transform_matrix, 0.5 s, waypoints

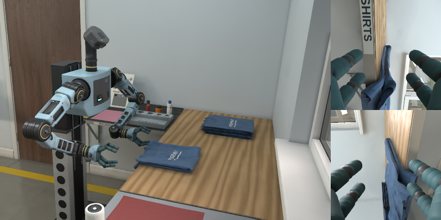R 291 -212 62, 98 17 -9, -9 0 -100, 60, tips 19 -38 131, 19 38 131, -19 39 131, -19 -39 131. L 328 193 23, 100 8 -3, 3 0 100, 60, tips 18 38 131, 19 -38 131, -19 -38 131, -19 38 131. Base. Camera 923 -1561 779, -26 92 -30, 96 28 5
right matrix: 0.165 -0.086 0.983 0.291 -0.986 -0.002 0.165 -0.212 -0.012 -0.996 -0.085 0.062; gripper: 0.060; thumb: 0.019 -0.038 0.131; index: 0.019 0.038 0.131; middle: -0.019 0.039 0.131; ring: -0.019 -0.039 0.131
left matrix: -0.075 0.035 0.997 0.328 0.997 0.002 0.075 0.193 0.001 0.999 -0.035 0.023; gripper: 0.060; thumb: 0.018 0.038 0.131; index: 0.019 -0.038 0.131; middle: -0.019 -0.038 0.131; ring: -0.019 0.038 0.131
base: 0.000 0.000 0.000

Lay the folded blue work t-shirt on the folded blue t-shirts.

right matrix: 0.181 0.004 0.984 0.373 -0.984 0.002 0.181 -0.183 -0.001 -1.000 0.004 0.018; thumb: 0.019 -0.039 0.131
left matrix: 0.006 0.002 1.000 0.376 1.000 -0.001 -0.006 0.172 0.001 1.000 -0.002 0.018
